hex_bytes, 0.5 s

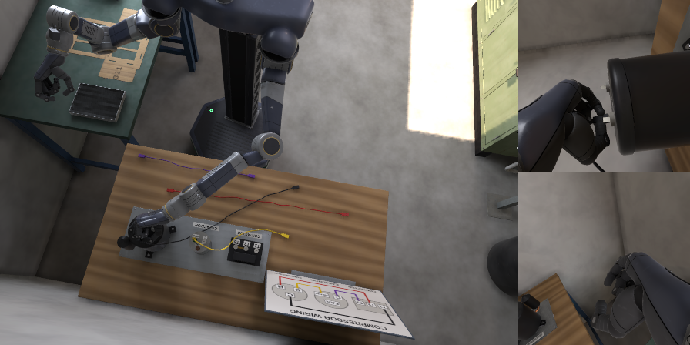R -572 1014 575, 34 64 -69, -89 0 -45, 13, tips 17 27 107, 18 67 108, 6 44 74, -10 40 66, -21 39 59. L -331 1207 157, -31 49 -82, 95 22 -23, 0, tips 14 -39 103, 18 -61 109, 7 -45 62, -10 -43 55, -22 -42 51. Base. Camera 1360, 5 95 32, 100 -5 0

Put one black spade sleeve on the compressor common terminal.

7FF7FE7FC800800800DD580080080080080080080080080080080080080080080083E814824800800800FFF800800800800800800800800800800800800800800800800800800
